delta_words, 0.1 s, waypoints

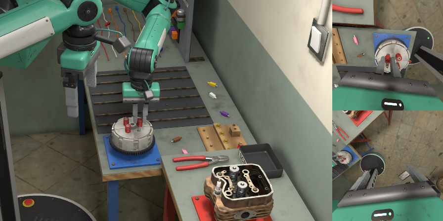R -141 636 978, 0 100 0, -20 0 -98, 110. L -28 999 1420, 0 100 -1, -100 0 -10, 17. Base. Camera 1138, 3 56 83, 100 -5 0

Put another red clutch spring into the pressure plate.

R away 1 tipaway 0 L down 8 tipaway 0 close 5 B500499500
